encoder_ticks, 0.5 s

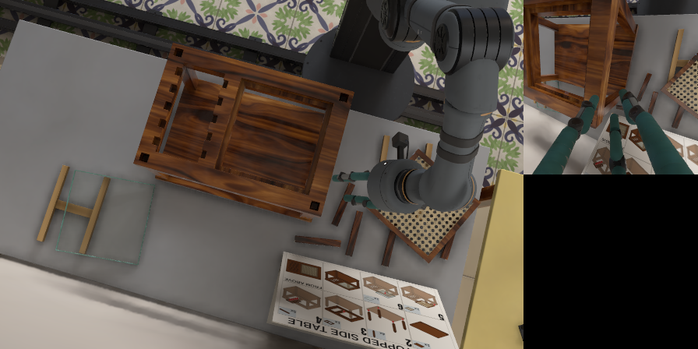R joints 7 -24 28 107 -45 68 -35, 548 -34 277, -3 -41 -91, -78 58 -24, 44. Torso joints 790. Base. Camera 735 -178 1350, -15 -4 -99, -27 96 0
2123,1778,2364,3262,1531,2820,1650,44,790,0,0,2048

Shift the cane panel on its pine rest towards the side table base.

2021,1651,2390,3362,1463,2716,1561,44,790,0,0,2048
